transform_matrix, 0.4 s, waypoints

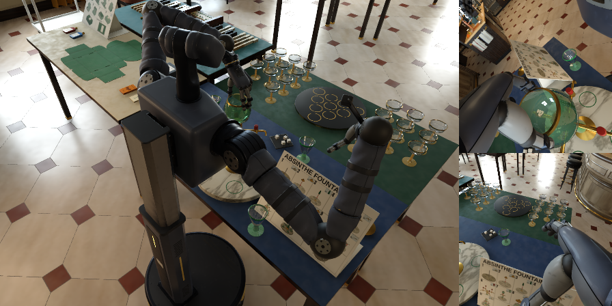R 330 -390 521, 0 50 -87, 100 0 0, 96, tips 15 -33 110, 21 126 110, 4 127 111, -13 127 107, -30 122 87. L 343 79 408, 0 0 -100, 8 100 0, 86, tips 14 4 124, 23 -97 126, 6 -97 126, -10 -41 65, -21 -39 59. Base. Camera -445 -698 1193, 50 52 -70, 73 -68 2
right matrix: -0.002 1.000 -0.003 0.330 0.867 0.003 0.499 -0.390 0.499 -0.002 -0.867 0.521; gripper: 0.096; thumb: 0.015 -0.033 0.110; index: 0.021 0.126 0.110; middle: 0.004 0.127 0.111; ring: -0.013 0.127 0.107; little: -0.030 0.122 0.087
left matrix: -0.997 0.076 -0.002 0.343 0.076 0.997 -0.001 0.079 0.002 -0.001 -1.000 0.408; gripper: 0.086; thumb: 0.014 0.004 0.124; index: 0.023 -0.097 0.126; middle: 0.006 -0.097 0.126; ring: -0.010 -0.041 0.065; little: -0.021 -0.039 0.059
base: 0.000 0.000 0.000

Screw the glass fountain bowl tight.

right matrix: -0.002 1.000 -0.002 0.330 0.867 0.003 0.499 -0.390 0.499 -0.001 -0.867 0.521; thumb: 0.015 -0.033 0.109; index: 0.021 0.126 0.109; middle: 0.004 0.126 0.112; ring: -0.013 0.128 0.107
left matrix: -0.991 0.133 -0.001 0.343 0.133 0.991 0.001 0.079 0.002 0.001 -1.000 0.407; gripper: 0.069; thumb: 0.016 -0.016 0.126; index: 0.024 -0.090 0.127; middle: 0.006 -0.089 0.126; ring: -0.010 -0.041 0.061; little: -0.020 -0.039 0.055
base: 0.000 0.000 -0.001
